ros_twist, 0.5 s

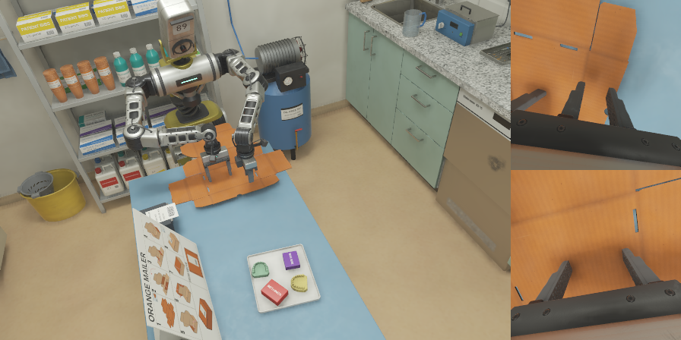R 457 -26 16, 18 -1 -98, -6 -100 0, 80. L 571 71 62, -5 0 -100, 100 -5 -5, 35. Base. Camera 1748 -256 1165, -72 22 -66, 38 92 -11

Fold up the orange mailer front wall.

right_twist: {linear: {x: 0.000, y: 0.000, z: 0.000}, angular: {x: 0.00, y: 0.00, z: 0.00}}
right_gripper: {position: 0.080}
left_twist: {linear: {x: 0.000, y: -0.002, z: -0.020}, angular: {x: 0.00, y: 0.00, z: -0.02}}
left_gripper: {position: 0.100}
cmd_vel: {linear: {x: 0.000, y: 0.000}, angular: {z: 0.000}}
